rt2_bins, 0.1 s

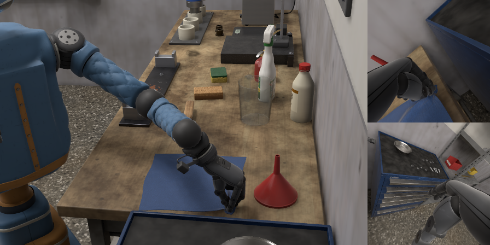R 431 -100 301, 0 0 -100, 100 0 0, 96, tips 17 -13 122, 29 106 123, 6 107 125, -18 107 121. L 685 378 17, 0 -1 -100, -72 -70 1, 0, tips 15 -47 123, 24 -51 125, 6 -49 124, -13 -41 63. Camera 1445 -249 781, -74 49 -47, 57 82 -5

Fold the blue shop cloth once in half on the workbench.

0 128 128 128 128 128 128 0 128 128 128 128 128 128 128 128 128 128 128 128 128 128 128 128 128 128 255 128 128 128 128 128 128 128 128 128 128 128 127
